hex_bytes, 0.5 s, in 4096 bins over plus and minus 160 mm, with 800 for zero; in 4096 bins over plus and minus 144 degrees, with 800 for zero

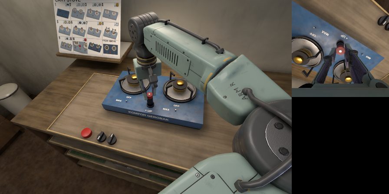R -17 402 388, 0 100 0, -97 0 -23, 24. Base. Camera 554, -6 74 67, 100 8 0

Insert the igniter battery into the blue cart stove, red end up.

7FF7FB980800800800E14800800800
